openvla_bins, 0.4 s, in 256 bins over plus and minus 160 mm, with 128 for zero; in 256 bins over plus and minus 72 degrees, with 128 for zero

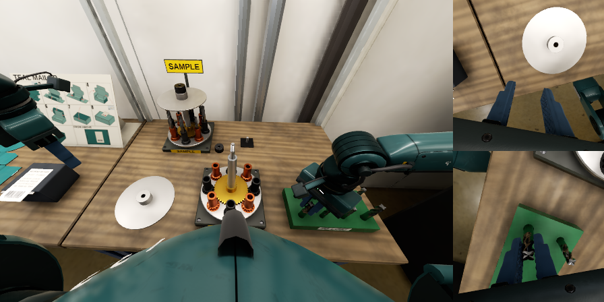R 221 150 407, 0 70 72, -53 -61 59, 16. L -359 16 341, 1 69 72, 85 38 -37, 36. Base. Camera 487, 0 -69 -72

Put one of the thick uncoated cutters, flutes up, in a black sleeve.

127 111 110 128 128 128 1 128 128 128 128 128 128 83 128 128 128
